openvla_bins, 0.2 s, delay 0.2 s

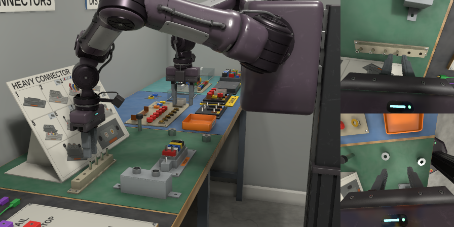R 44 -43 1428, 0 97 26, 96 8 -28, 47. L -216 102 1099, 1 96 27, -29 26 -92, 21. Base. Camera 464, 0 -97 -26

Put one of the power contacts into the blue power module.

128 128 128 128 128 128 110 129 132 130 128 128 128 48 128 128 128
